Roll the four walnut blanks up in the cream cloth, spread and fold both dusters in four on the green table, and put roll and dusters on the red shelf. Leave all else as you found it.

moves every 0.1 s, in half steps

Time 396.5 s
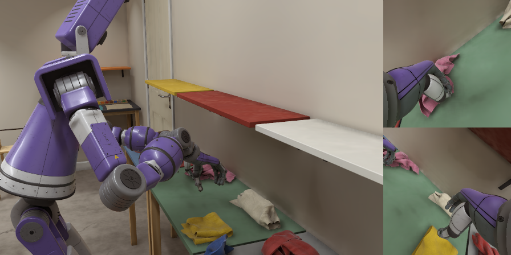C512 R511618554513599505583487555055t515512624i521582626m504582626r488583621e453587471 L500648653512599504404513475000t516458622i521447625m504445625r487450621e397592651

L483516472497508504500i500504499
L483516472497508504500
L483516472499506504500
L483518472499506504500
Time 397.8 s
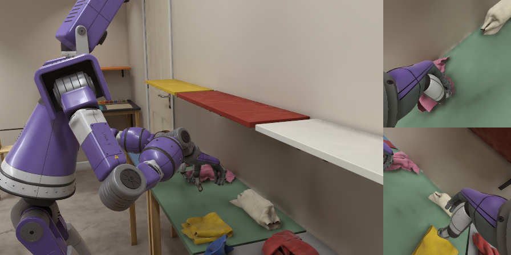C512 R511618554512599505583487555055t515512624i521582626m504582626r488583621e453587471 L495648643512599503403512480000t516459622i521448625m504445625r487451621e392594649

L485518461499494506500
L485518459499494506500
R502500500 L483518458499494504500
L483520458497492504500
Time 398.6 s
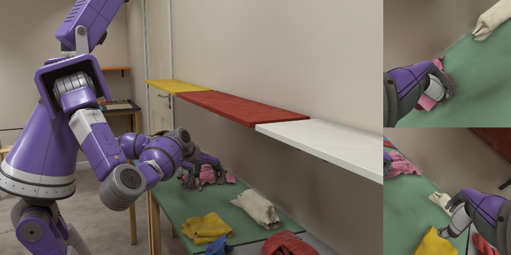C512 R511618554513599505583487555055t515512624i521582626m504582626r488583621e453587471 L492648629510599503405510472000t515459622i521448625m504445624r487451621e390600639

L487520459499492504500
L488520457499492504500
L492520458499492504500
L492520458499492504500
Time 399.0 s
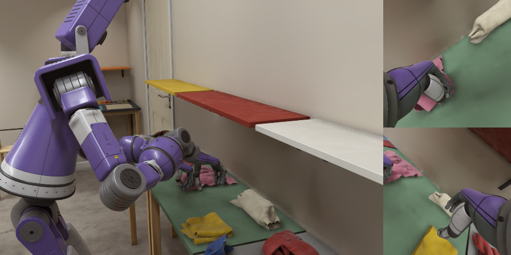C512 R511618554513599505583487555055t515512624i521582626m504582626r488583621e453587471 L490648622510599504407511466000t515459622i521448625m504445624r487451621e390603632

L492520456499492504500e506512469
L494520458499492504500e506510469
L496520458499490504500
L496520458499490504500
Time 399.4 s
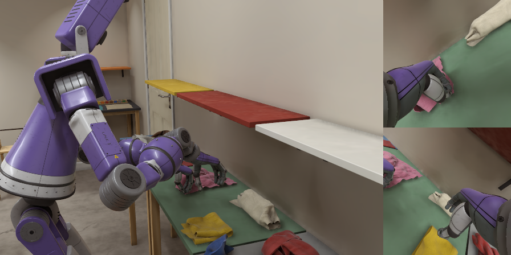C512 R511618554513599505583487555055t515512624i521582626m504582626r488583621e453587471 L490648613510599505409511459000t515459622i521448624m504445624r487451621e391606625

L494520456499492504500
L494520458499492504500
L495520464499492504500e508506477
L495520473e508502491
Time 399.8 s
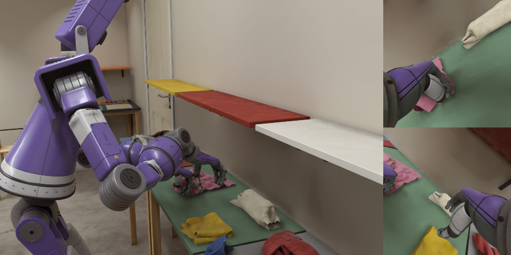C512 R511618554513599505583487555055t515512624i521582626m504582626r488583621e453587471 L490648606509599505412511454000t515459622i521448625m504445624r487451621e393607619

L495520485
hold
hold
hold
L495506495
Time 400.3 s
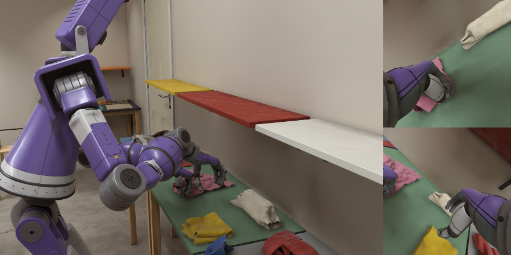C512 R511618554513599505583487555055t515512624i521582626m504582626r488583621e453587471 L490648604509599505412511453000t516459622i521448625m504445625r487451621e394607619

L494492497t500504501i500495501m500495501r500492502
L497472506500504502500t499518503i500481502m500487501r500482502
L499456516500510500500t499528502i500476501m500476501r500472500
L495458528502520500500t500524501i500482500r501478499
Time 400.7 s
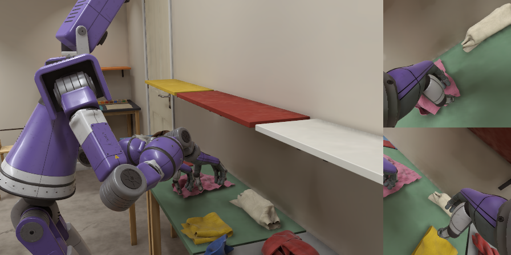C512 R511618554513599505583487555055t515512624i521582626m504582626r488583621e453587471 L489643605508600505411509456027t515474625i521432626m503433626r487433623e393607621

L493464537502528500500i500486499m501486500r501488499
L492470541502530500500r500493499
L492470543502530500500
L490470541502530500500i500499500
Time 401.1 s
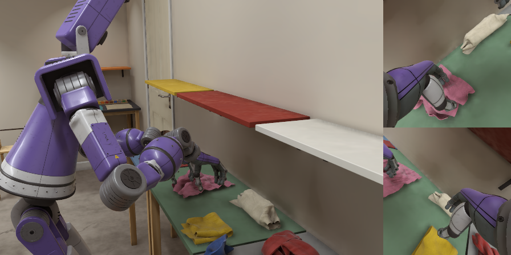C512 R511618554513599505583487555055t515512624i521582626m504582626r488583621e453587471 L487635614509599505403510479054t515488624i521419625m504419626r487418621e391602635

L492468543502532500500e487460577
L492470543502532500500e487454577
L491472545502530498500e487452571
L491474547502530498500
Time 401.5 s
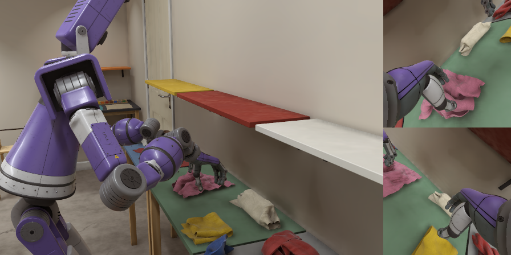C512 R511618554512599505583487555055t515512624i521582626m504582626r488583621e453587471 L486628624511599505401511502054t515488624i521419625m504419626r487418621e388593650

L491476547504530499500
L490476551504530499500
L490480555504530499500
L490484555504530499500
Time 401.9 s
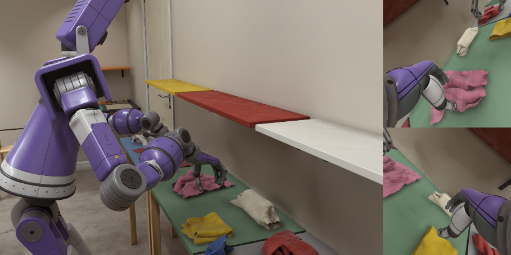C512 R511618554513599505583487555055t515512624i521582626m504582626r488583621e453587471 L484624633513599505403511522054t515488624i521419625m504419626r487418621e384581663

L491484559504532499500
L491486559504530499500
L490486561504530499500
L490486561504530499500
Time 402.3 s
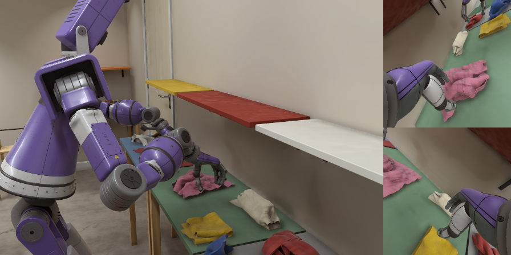C512 R511618554513599505583487555055t515512624i521582626m504582626r488583621e453587471 L482620648516599506412511546054t515488624i521419625m504419626r487418621e382568672

L490486561504530499500
L491490547504524499500
L494492533504518499500
L497496518502510498500
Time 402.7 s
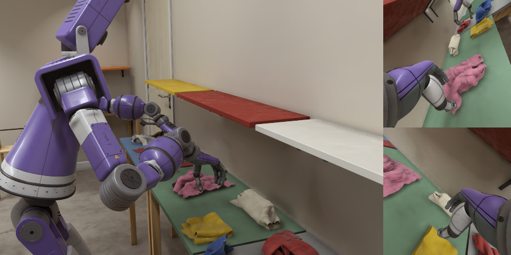C512 R511618554512599505583487555055t515512624i521582626m504582626r488583621e453587471 L480618657518598506420511560054t515488624i521419625m504419626r487418621e381562675

hold
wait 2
L500500498
R500500502t500498500i500501500m500502500r500501500
R495504513500504500500
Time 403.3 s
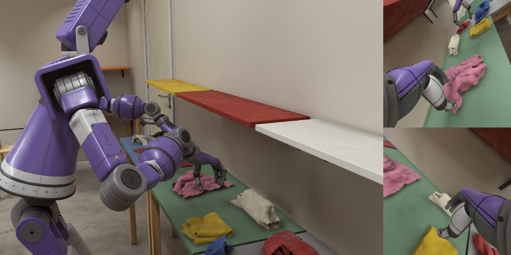C512 R511618555513599505583487554056t515511624i521583626m504582626r487583621e453587471 L480617657518598506421511560054t515488624i521419625m504419626r487418621e381562675

R489508528500512502500
R482512543499518504500
R477514557501524504500
R474514562501526504500
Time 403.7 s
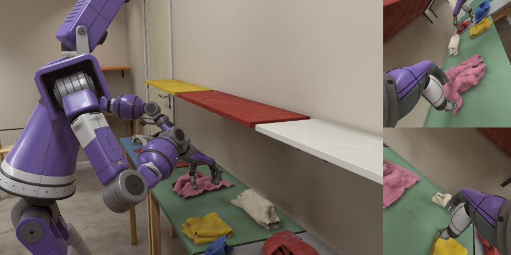C512 R507621565510599504590489542057t515510624i521583626m504583626r487583621e452594482 L480617657518598506421511560054t515488624i521419625m504419626r487418621e381562675

R474514564501526504500
R474516564501526504500
R474518562501526504500e491522582
R474520562501528504500
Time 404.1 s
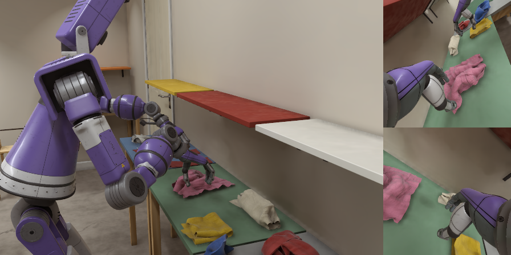C512 R501624578508600503597492523058t515510624i521583626m504583626r487583621e450601500 L480617657518598506421511560054t515488624i521419625m504419626r487418621e381562675

R474522560499528506500
R473528558499530506500
R475530556499530504500
R475534554501532504500
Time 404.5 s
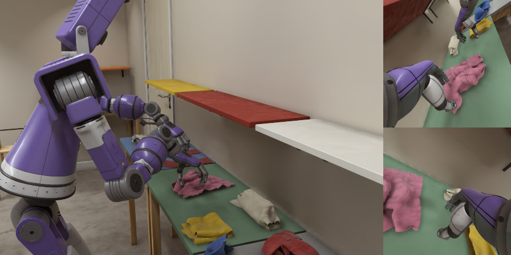C512 R496629588505600501600495504058t515510624i521583626m504583626r487583621e445604518 L480617657518598506421511560054t515488624i521419625m504419626r487418621e381562675

R476536552501532506500e482496574
R474538552499532506500e498486567
R476536550499532506500e510480563
R482530541499526504500e515480550
